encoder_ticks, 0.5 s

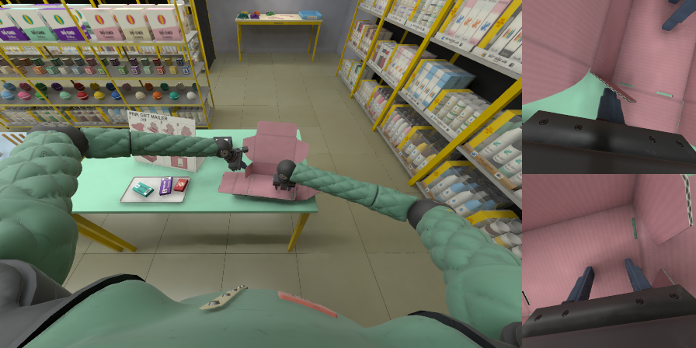R joints 49 33 -79 104 42 -82 71, 691 -51 17, 21 -1 -98, -2 -100 0, 56. L joints 75 47 -107 99 77 -34 -36, 775 161 66, 24 -46 -86, -97 -4 -25, 0. Torso joints 818. Base. Head 6 50. Camera 138 10 793, 63 7 -77, 10 -99 0
2605,2420,1148,3227,2527,1117,2860,56,2898,2581,833,3178,2926,1665,1636,0,818,0,0,2048,2115,2616

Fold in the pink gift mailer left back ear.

2602,2417,1146,3221,2525,1120,2861,56,2927,2456,803,3191,2674,1429,1905,0,816,0,0,2048,2115,2616
